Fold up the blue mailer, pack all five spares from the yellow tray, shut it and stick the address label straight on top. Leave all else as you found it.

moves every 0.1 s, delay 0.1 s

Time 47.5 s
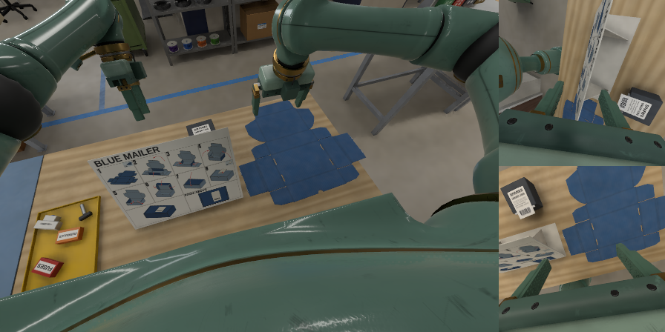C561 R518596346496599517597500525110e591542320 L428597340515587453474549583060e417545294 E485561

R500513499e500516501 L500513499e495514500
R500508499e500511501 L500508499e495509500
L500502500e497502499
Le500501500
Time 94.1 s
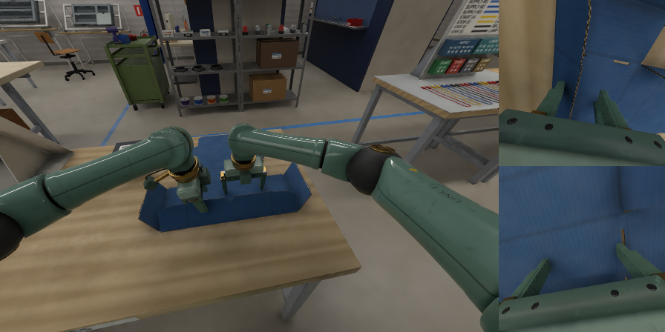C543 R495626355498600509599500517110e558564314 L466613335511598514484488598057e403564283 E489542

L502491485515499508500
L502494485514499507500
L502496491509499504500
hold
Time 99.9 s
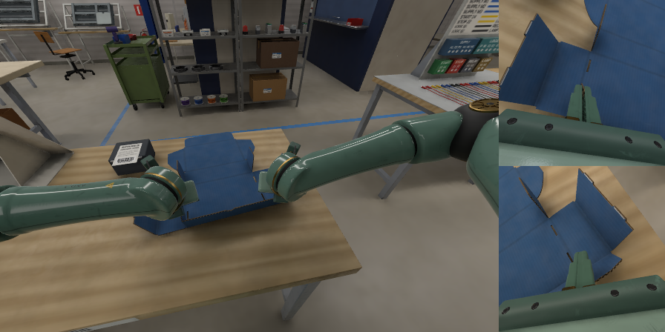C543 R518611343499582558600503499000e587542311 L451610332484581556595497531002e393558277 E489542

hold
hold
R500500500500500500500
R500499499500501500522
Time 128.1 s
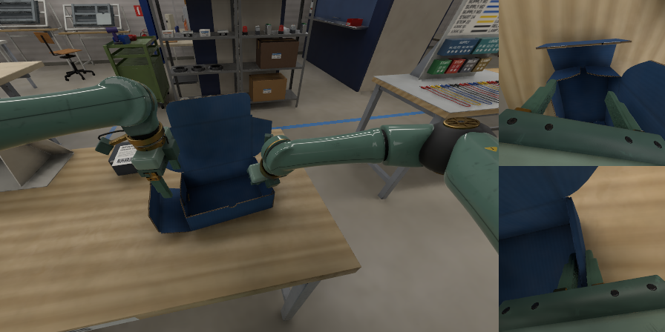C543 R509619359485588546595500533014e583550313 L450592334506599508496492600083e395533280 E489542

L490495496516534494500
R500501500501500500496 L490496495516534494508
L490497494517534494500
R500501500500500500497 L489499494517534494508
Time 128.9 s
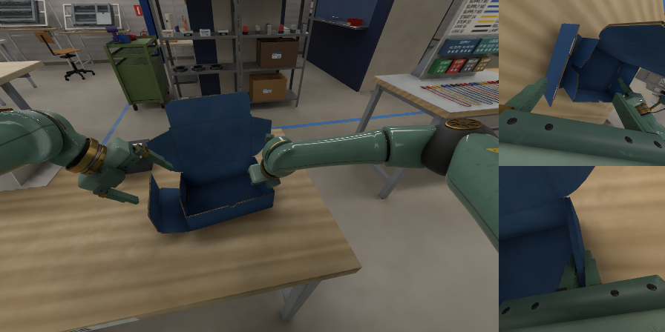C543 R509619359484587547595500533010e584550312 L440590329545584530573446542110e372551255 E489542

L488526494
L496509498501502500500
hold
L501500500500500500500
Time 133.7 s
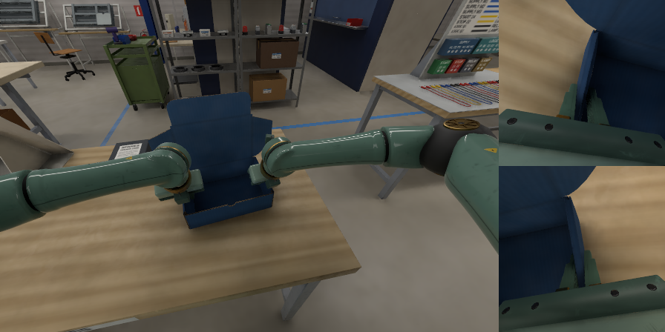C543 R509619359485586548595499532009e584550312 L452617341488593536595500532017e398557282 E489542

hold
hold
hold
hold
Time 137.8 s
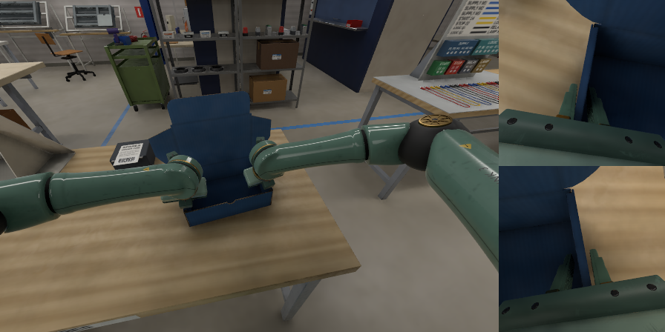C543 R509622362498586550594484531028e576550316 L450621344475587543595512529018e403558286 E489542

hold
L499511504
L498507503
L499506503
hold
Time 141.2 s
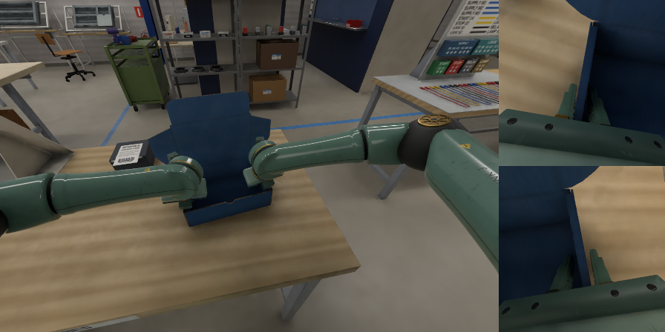C543 R509622362498586550594484531028e575550316 L449622344474587543595514528020e403558286 E489542

R500513506 L499514506
R500514506 L499514507504499503500
R499515507 L499514507
hold
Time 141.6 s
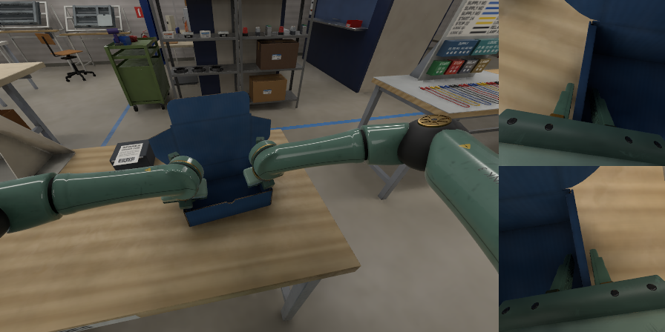C543 R509622362498586550594484531028e575550316 L450622344475587543595514527028e403558286 E489542

L498515506
hold
hold
R500503508 L496503506
R500493510 L495493506
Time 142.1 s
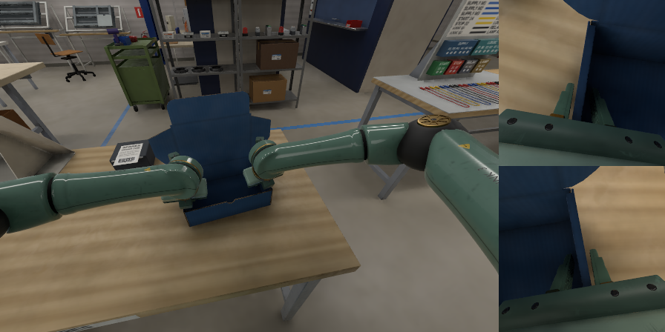C542 R509622362498587550594484532028e575550316 L450622344475587543595514527028e403558286 E489542

R500491509 L495492506
R500493502504500501500 L498494500
L500497498502499501500
hold
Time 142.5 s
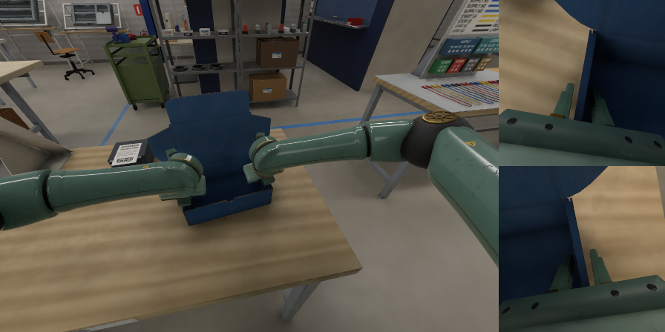C543 R509619363498585552594484530028e576548315 L449619344472585544594515529028e403556284 E489542

hold
hold
L499501499
R500501499
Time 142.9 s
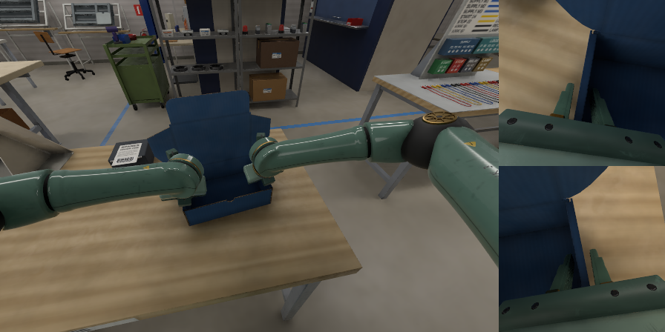C543 R509619363497585553594484530028e576548314 L449619344472585545594516530028e403556284 E489542

hold
L500501500
hold
hold
R500501503500500500528 L499500502500499500528
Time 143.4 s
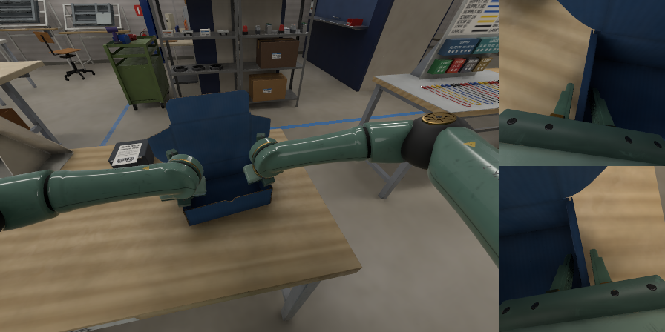C543 R509619363497584553594484530028e576548315 L448619344472585545594516530028e403557284 E489542

R500501506499499501510 L499500504500499499510
R499500504498499504500 L501500503501500496500
R498499500497500507477 L502500501502500492464
R498499497496500509500 L503499499502500490500
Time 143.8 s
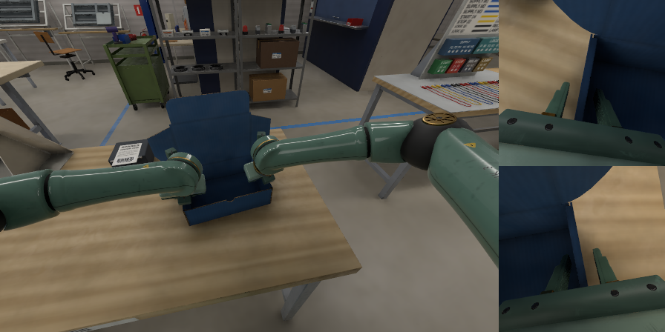C543 R509620365495585552594487531038e577549314 L448619345474585545594513531038e402557284 E489542

R498499497496500509500 L502499499502500491500
R499500499498500506500 L502500500501500494500
L501500500
hold
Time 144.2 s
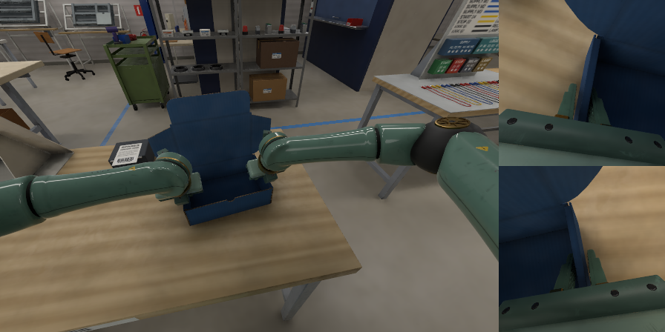C543 R508619364485586548595499531020e581550313 L449619345484587547595500531020e398558281 E489542

R500500499500500500486 L500500499501500500487
hold
hold
R501500500
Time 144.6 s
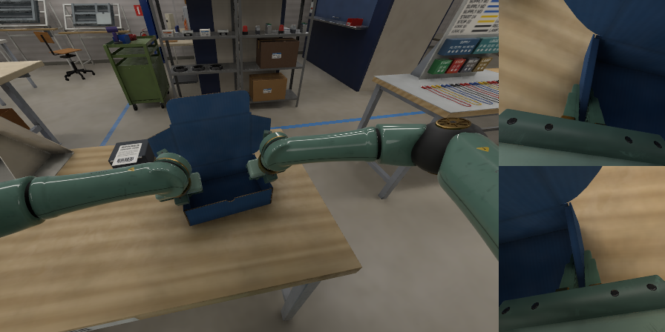C543 R508619364484586548595500532010e581550313 L450619345485586548595500531009e398558281 E489542

R501498500 L499498500
R501490500 L499490500500500500497
R501483500 L499483499
R501487499 L499487499
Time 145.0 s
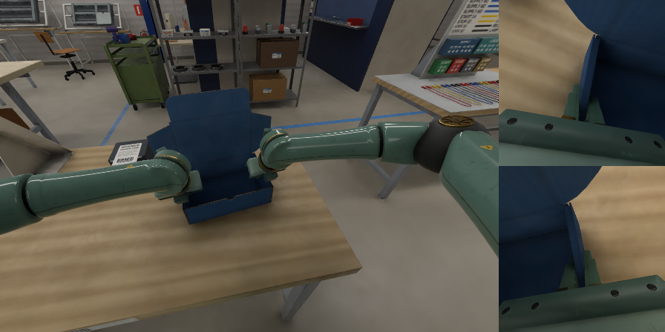C543 R508617364484586548595500531009e582549313 L450616345485586548595500531009e398557281 E489542

R501495500 L499495499
hold
hold
hold
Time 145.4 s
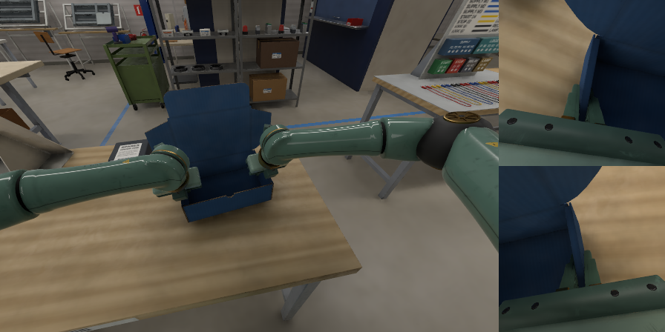C543 R508614364484586548595500532009e582547313 L449614345485587548595499531009e397556281 E489542

B500503499
B499509498
B498516498
B498522497
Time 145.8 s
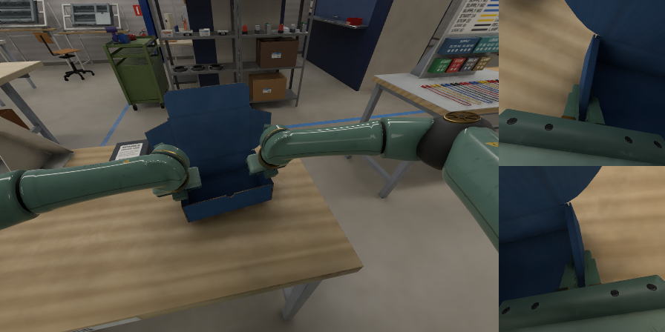C543 R508615364484586548595500532009e582547313 L449614345485587548595500531009e398556281 E489542

B498527495
B497533494
B496539493
B496544492
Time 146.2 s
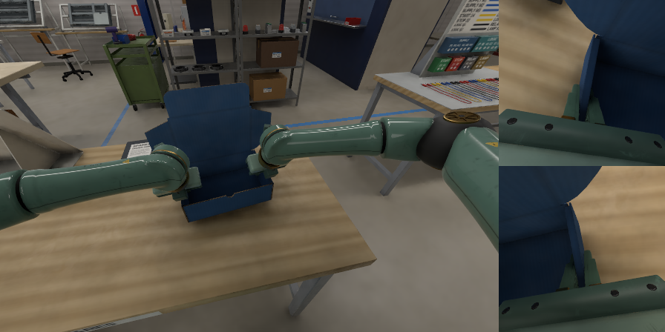C543 R508615364484586548595500532009e583547314 L449614345485587548595500531009e399556281 E489542

R500499499 L498499499 B496548492
B496552491
B495555490
B495558490
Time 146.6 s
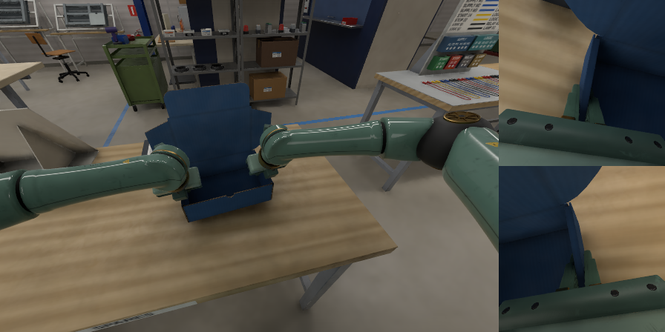C543 R508615364484586548595500531009e584547314 L449614345485587548595500531009e400556281 E489542

B495560490
B494561490
B494562489
B495562489
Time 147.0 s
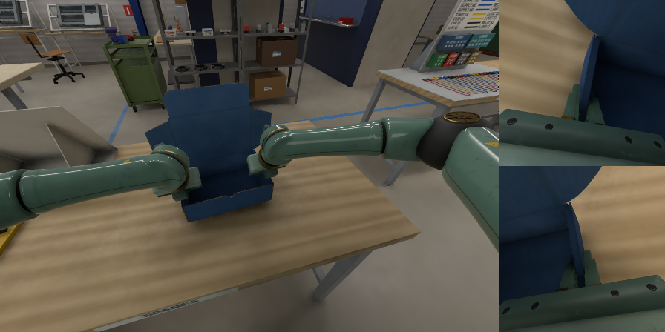C543 R508615364484586548595500531009e585547314 L449614345485587548595499531009e400556281 E489542

B495561490
B495560490
B495558490
B495555490
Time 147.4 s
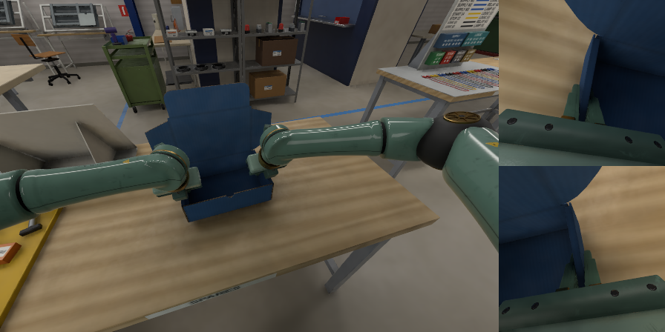C543 R508614364484586548595500531009e585547314 L450614345485587548595499531009e400556281 E489542

B495552491
B496548492
B496543492
B497538493
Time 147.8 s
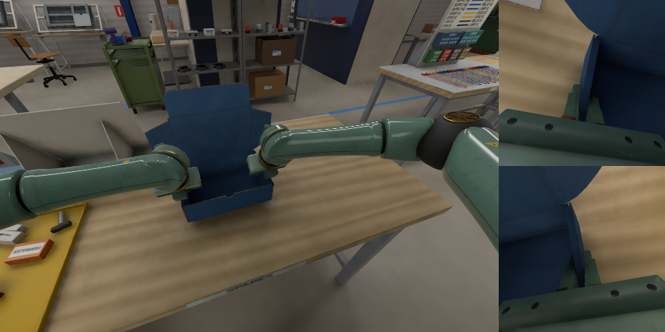C543 R508614364484586548595500531009e582547313 L450614345485587548595499531009e398556281 E489542

B497533495
B497527496
B498522496
B499515497
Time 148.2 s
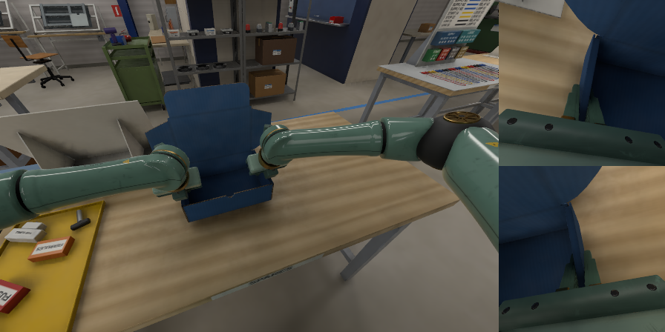C543 R508614364484586548595500531009e583547314 L450614345485587548595499531009e399556281 E489542

B499508499
hold
hold
hold
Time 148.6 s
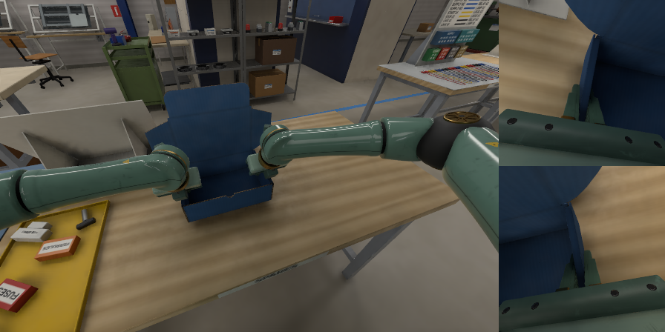C543 R508614364484586548595500531009e582547313 L449614345485587548595499531009e397556281 E489542

hold
R489499492500501500500 L488499493
R477498484 L476498486500501501500
R470498480 L469499481
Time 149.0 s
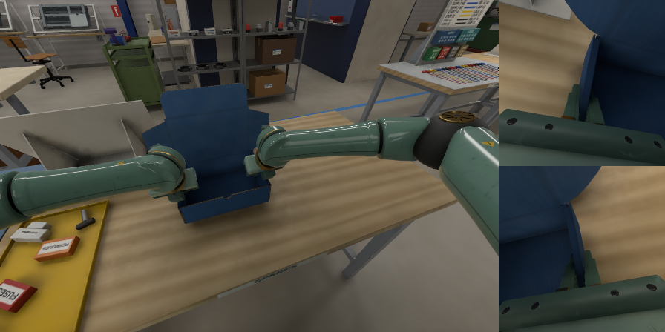C543 R504614362484586548595500530009e580547313 L446614343485587548595500531009e395556280 E489542

R470499479 L469499480
R471499479500500500500 L470500480
R470499479 L470500480499500500500
R469500479 L469501480
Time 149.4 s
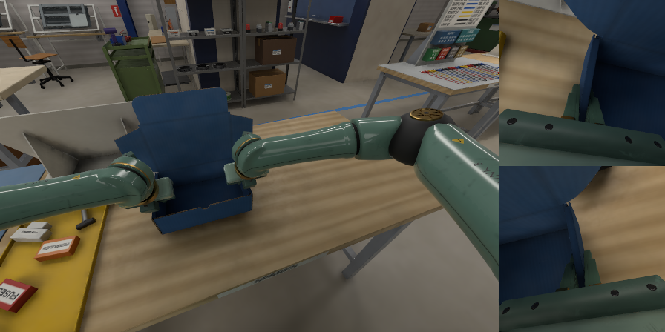C543 R493614354485586548596500530009e570547316 L434614336485586548595500530009e384555269 E489542

R470503479500500500500 L470503480
R472510481 L472510482
R476514483 L475515484500500500500
R486510490 L485510490
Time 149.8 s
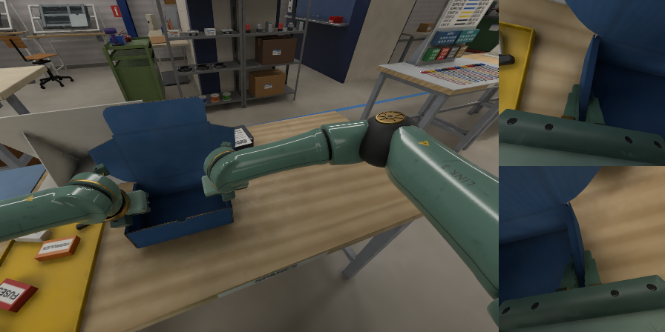C543 R479617345486587548596500529009e558549316 L420617327486587548595499530009e374555257 E489542

R496503496
L501500500499500501500
hold
hold
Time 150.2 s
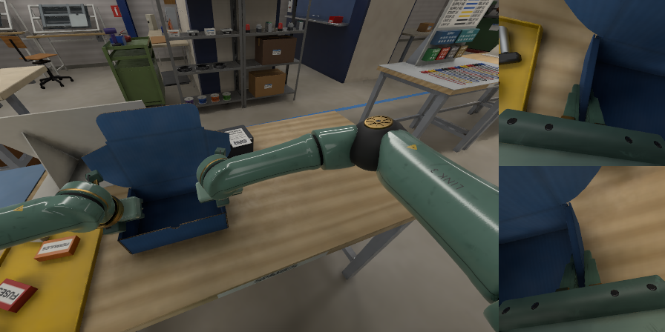C543 R476619343485587548596500529009e554551316 L417619325485587548596500529009e372556253 E489542

L499499499500500500500
hold
hold
R500498500
hold
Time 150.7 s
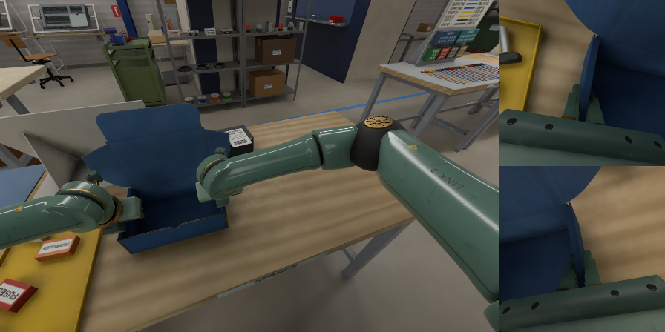C543 R476619343485587548596500529009e554551316 L417619325485587548596500530009e372556253 E489542

hold
hold
R501496499500500500525 L500497500500500500525
R501490497500500500535 L501491497500500500537
R504475488 L504474487
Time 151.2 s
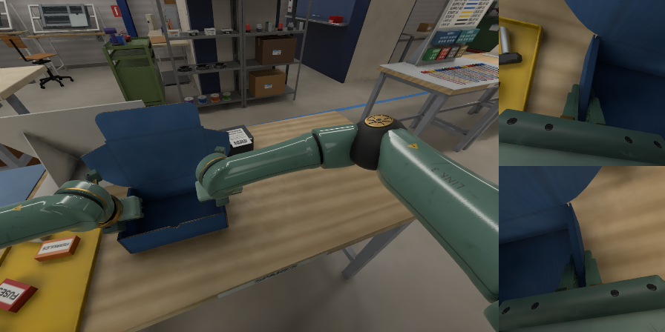C543 R476618343486587548596500529027e554550316 L417618325486587548596499530026e372556253 E489542

R509462478500500501510 L507456475499501500512
R517458472498500501500 L504448470496504497500
R526462472496501501500 L499447470493507493506
R534469474494502502500 L495449470491511490500
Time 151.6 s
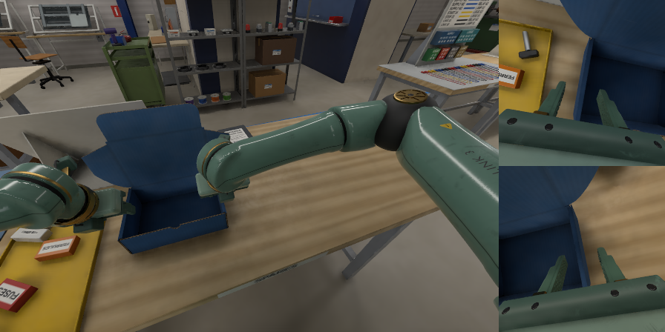C543 R482602334484587546596502529052e559540317 L419599315490588546597497526060e368548247 E489542

R540474475493502502505 L494452472490512489500
R543476475492502502500 L497469483493508492500
R544476476492502502503 L500488494
R544477476492502502500
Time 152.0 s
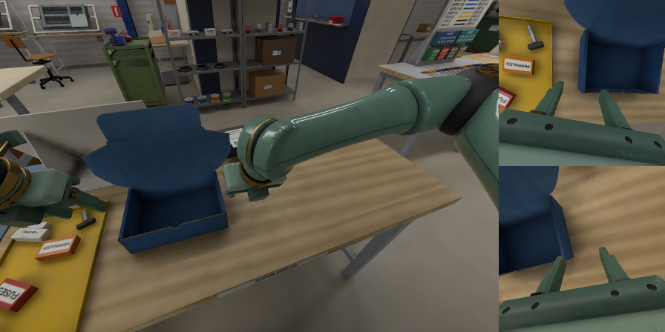C543 R497592324482590539596508526057e577531314 L417584306507593537598487514060e364541234 E489542

R540478477492502502500 L500500500500500500500
R524486485495502501500
R508495494
hold
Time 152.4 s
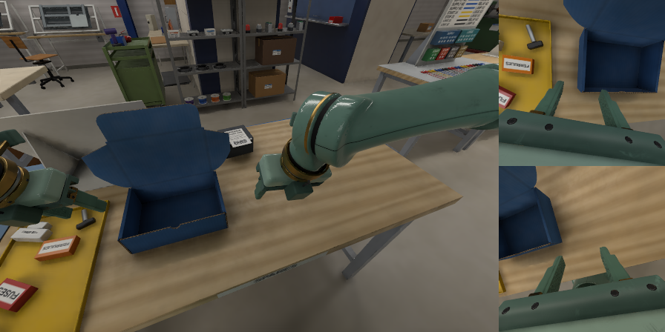C543 R512583315480593532596514523060e595526306 L417583306508593536598487513060e363541234 E489542

hold
hold
hold
hold
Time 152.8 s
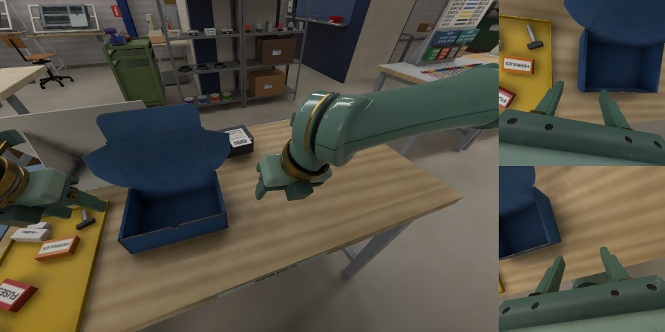C543 R512583315480593531597513522060e595526306 L417583306508593536598487513060e364541234 E489542

R500500500 L500499500
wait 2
L500499499
hold
R500497499 L500497499
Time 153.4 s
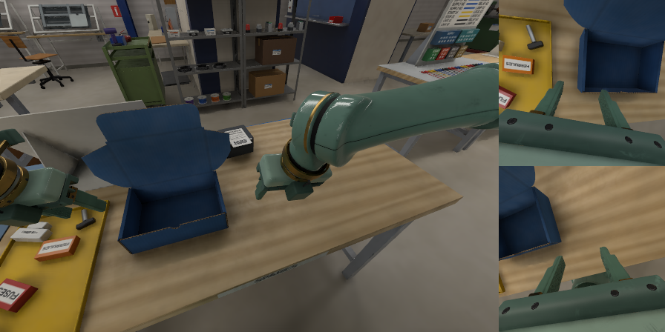C543 R513583315480593531597513522060e595526305 L417583306508593536598487513060e364541234 E489542

R501490499e501492497 L500490499e501496500
R501482499e502486495 L500482499e502492500
R500476499e501482494 L501476498e502488499
R500473499e501480494 L501473499e503486500
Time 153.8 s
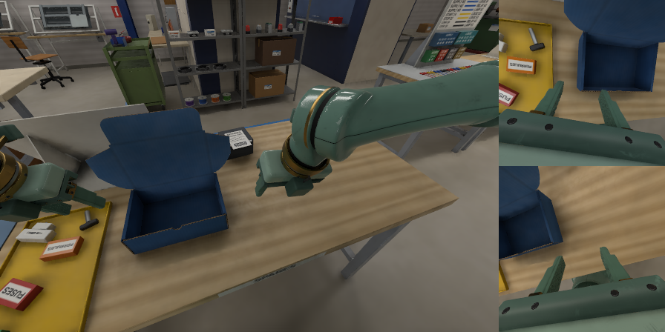C543 R512582317480593531597513522060e595527306 L417582307508593536598487513060e364543235 E489542

R500475500e501480494 L500475500e503484500
R500478500e501482495 L500478500e503484499
R500478500e501482496 L500479500e503484499
R500480500e501483496 L500480500e503485499
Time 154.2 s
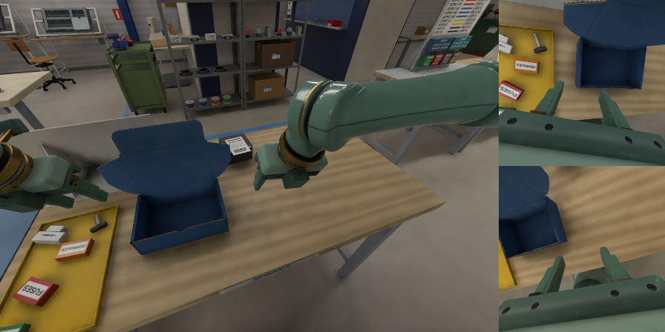C543 R512581320480593531597513522060e595527307 L416581310508593536598487513060e364545238 E489542

R500486500e501487497 L500485500e503487499
R500494500e500495499 Le502495500
hold
L500500501
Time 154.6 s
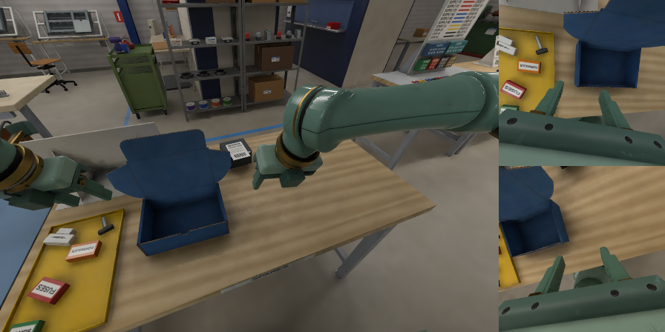C543 R511584323480593531597513523060e594530309 L415583313507593536598487513060e365549241 E489542

hold
hold
hold
E513502
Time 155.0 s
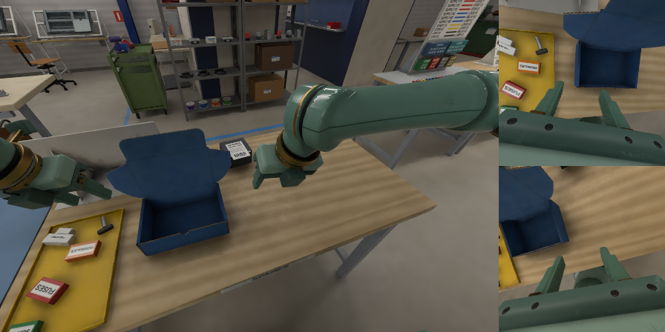C543 R511584323480593531597513522060e594530309 L416583313508593536598487513060e365549241 E489542

E539505
E573509
E604512
E622513
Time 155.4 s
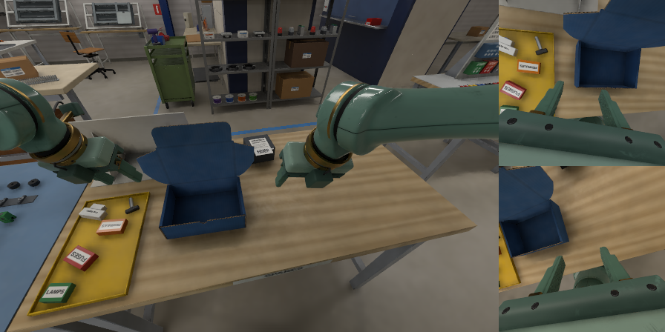C544 R529583319487593534599513504060e608530289 L433583328514593534599487494060e370548266 E501544

E624513
E609512
E581509
hold
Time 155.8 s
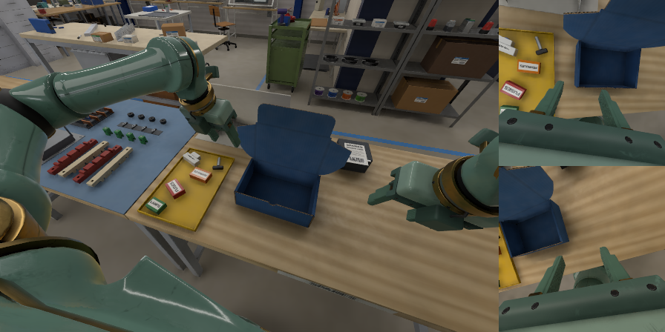C547 R569582293505593536588513454060e623528228 L490581348529593522583487446060e405547326 E530547

hold
hold
hold
hold
